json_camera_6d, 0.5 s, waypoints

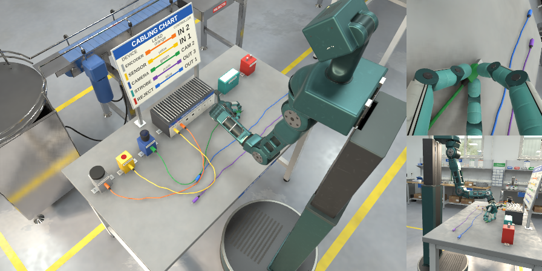R 164 -118 1665, 66 -3 75, 74 21 -64, 11, tips 0 -13 152, 12 7 154, -13 7 152. Base. Camera 1311, 0 -58 -82
{"arm": {"position": [0.164, -0.118, 1.665], "rotation": [0.142, -0.976, -0.164, 0.740, 0.214, -0.638], "gripper": 0.011, "thumb": [0.000, -0.013, 0.152], "index": [0.012, 0.007, 0.154], "middle": [-0.013, 0.007, 0.152]}, "base": [0.000, 0.000, 0.000]}

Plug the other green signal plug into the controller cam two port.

{"arm": {"position": [0.161, -0.127, 1.658], "rotation": [0.049, -0.990, -0.130, 0.818, 0.114, -0.563], "gripper": 0.019, "thumb": [0.000, 0.015, 0.133], "index": [0.011, 0.006, 0.153], "middle": [0.022, -0.013, 0.122]}, "base": [0.000, 0.000, 0.000]}
